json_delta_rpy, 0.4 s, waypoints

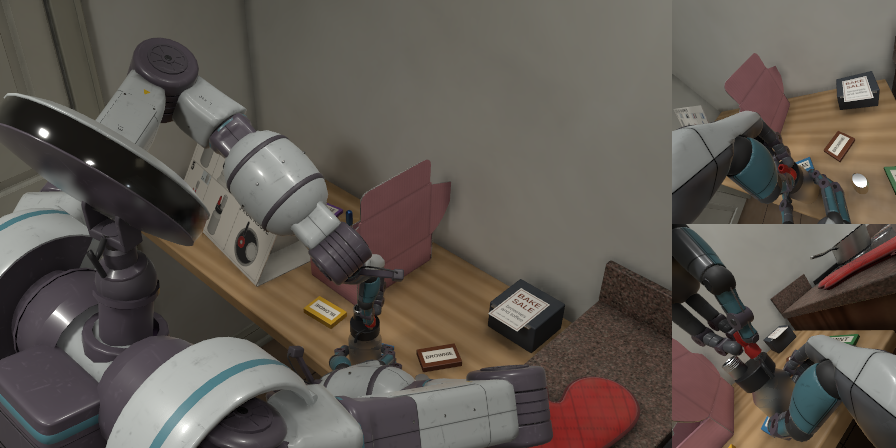R 585 105 68, 73 56 -38, 61 -79 0, 59, tips 22 16 153, 29 96 155, 6 96 154. L 588 95 189, -2 -6 -100, -85 -53 5, 8, tips 22 -42 152, 34 -71 155, 9 -69 154. Base. Camera -280 -701 1299, 56 57 -60, 69 -72 -3

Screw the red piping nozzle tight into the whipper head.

{"right": {"position": {"x": -0.3, "y": 0.2, "z": 0.8}, "rotation": {"roll": 0.1, "pitch": -0.1, "yaw": 0.0}, "grip": 0.38, "thumb": {"thumb_x": 3.2, "thumb_y": 34.0, "thumb_z": -7.0}, "index": {"index_x": -0.4, "index_y": -22.7, "index_z": -4.1}, "middle": {"middle_x": -0.1, "middle_y": -10.8, "middle_z": -2.1}}, "left": {"position": {"x": 0.4, "y": 1.2, "z": -2.3}, "rotation": {"roll": -0.4, "pitch": 0.4, "yaw": -51.0}, "grip": 0.00, "thumb": {"thumb_x": 1.5, "thumb_y": -12.6, "thumb_z": -3.9}, "index": {"index_x": -1.6, "index_y": 7.8, "index_z": -2.7}, "middle": {"middle_x": -0.1, "middle_y": 3.0, "middle_z": -1.0}}}
